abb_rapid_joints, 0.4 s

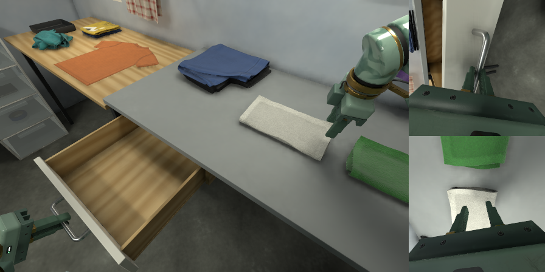R joints 116 22 -104 73 -112 93 113, 649 -135 913, 17 -1 -98, -98 1 -17, 40. L joints 27 107 -106 126 -81 -59 81, 234 435 739, 75 -23 -62, -59 17 -79, 12. Torso joints 211. Base. Head 22 46. Camera 199 31 1245, 64 26 -72, 38 -93 0
T_ROB_R: MoveAbsJ [115.9,22.1,-104.2,73.1,-112.3,92.8,113.0], vmax, fine, tool0;
T_ROB_R: g_MoveTo 40.5;
T_ROB_L: MoveAbsJ [26.8,107.0,-106.2,125.6,-80.5,-58.7,81.3], vmax, fine, tool0;
T_ROB_L: g_MoveTo 11.8;
Set_torso [211.2];
Set_base [0.0,0.0,0.0];
Set_head [22.0,46.1];

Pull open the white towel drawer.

T_ROB_R: MoveAbsJ [115.9,22.2,-104.2,73.4,-112.4,92.8,113.2], vmax, fine, tool0;
T_ROB_L: MoveAbsJ [26.0,107.4,-108.1,125.0,-81.2,-61.3,82.1], vmax, fine, tool0;
T_ROB_L: g_MoveTo 0.0;
